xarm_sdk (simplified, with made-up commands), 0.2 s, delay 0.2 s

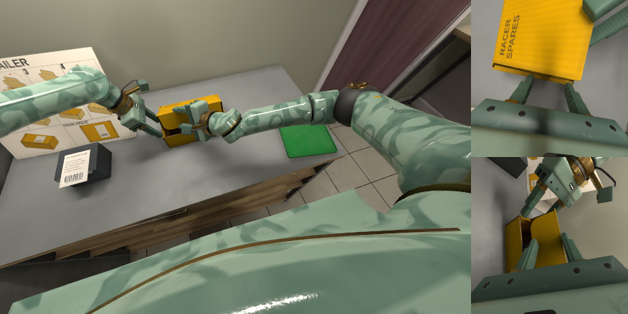R 542 45 130, 67 65 -36, 46 1 89, 47. L 573 135 80, 1 -39 -92, -100 -2 0, 62. Base. Camera 137 -19 546, 45 -14 -88, -30 -96 0
right.set_servo_cartesian([542.0, 45.3, 129.7, 112.0, -17.2, 127.3])
right.set_gripper_position(365)
left.set_servo_cartesian([572.6, 134.7, 80.3, 179.9, -23.0, -89.1])
left.set_gripper_position(475)
base.move(0.0, 0.0, 0.0)

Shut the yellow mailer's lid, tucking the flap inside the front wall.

right.set_servo_cartesian([535.7, 45.1, 108.8, 120.6, -23.1, 124.0])
right.set_gripper_position(327)
left.set_servo_cartesian([571.0, 135.9, 69.1, 179.6, -21.9, -89.4])
left.set_gripper_position(476)
base.move(0.1, 0.0, 0.0)
